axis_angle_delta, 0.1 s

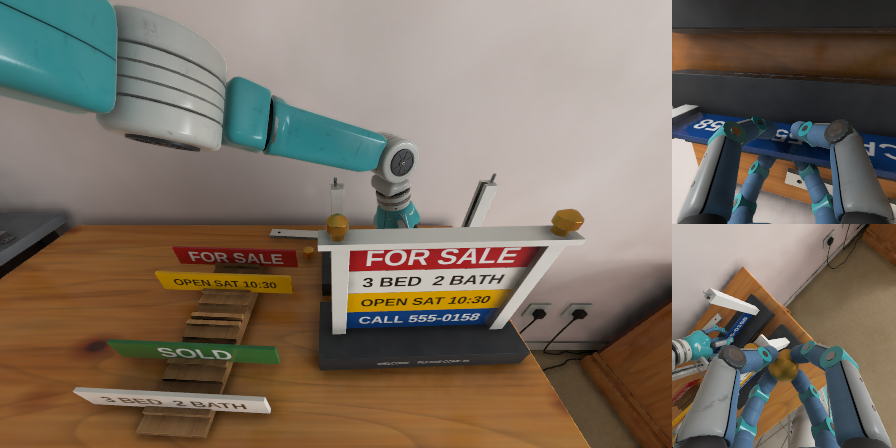R 457 -177 335, 44 11 -89, -81 -38 -44, 21, tips 0 -17 123, 17 0 123, 0 18 123, -17 0 123. L 549 79 73, 11 -21 -97, -95 25 -16, 22, tips 0 18 122, 18 0 122, 0 -18 123, -17 0 122. Base. Head 26 37. Camera 154 38 428, 72 35 -60, 44 -90 0

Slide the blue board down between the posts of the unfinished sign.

right position: 0.0 0.0 0.0; rotation: -0.04 -1.00 0.06 0.1; gripper: 0.6; thumb: 0.0 1.1 -0.5; index: -1.5 -0.3 -0.8; middle: -0.1 -1.7 -0.9; ring: 1.5 -0.3 -0.7
left position: 0.0 0.0 0.0; gripper: 2.8; thumb: 0.0 0.3 0.0; index: 0.3 0.0 0.1; middle: 0.0 -0.3 0.0; ring: -0.4 0.0 0.1
head: -0.1 0.0
